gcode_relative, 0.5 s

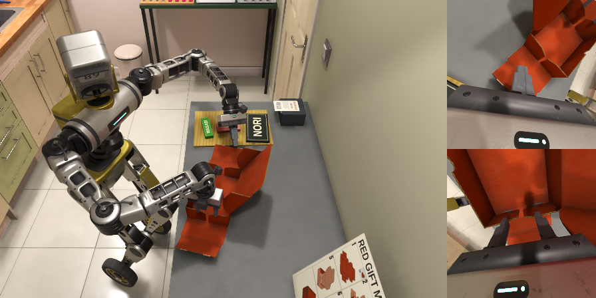R 499 -99 78, -1 6 -100, 99 15 0, 52. L 466 224 104, 38 -51 -78, -70 -70 12, 0. Base. Camera 824 -672 1053, -29 64 -71, 91 42 0

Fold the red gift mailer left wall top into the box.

T1 G91 G1 X0.0 Y0.0 Z0.0 A0.0 B0.0 C0.0 S53.6
T2 G91 G1 X-11.8 Y28.2 Z-6.2 A-6.7 B4.2 C19.2 S0.0
